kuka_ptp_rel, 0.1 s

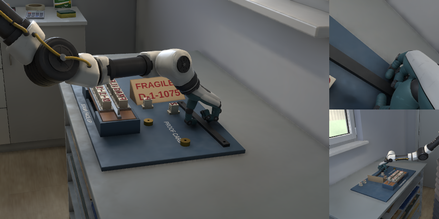R joints 26 31 56 13 -51 24, 524 -559 8, 0 0 -100, 82 -58 0, 17, tips 17 25 106, 17 69 107, 6 43 75, -10 40 66, -22 39 59. Torso joints 412. Base. Camera -491 -1035 548, 79 46 -41, 53 -85 5

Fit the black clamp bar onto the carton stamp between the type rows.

GRIP(14.8)
SET_thumb({thumb_x -0.8, thumb_y 2.8, thumb_z 0.0})
SET_index({index_x 0.1, index_y -3.3, index_z 0.2})
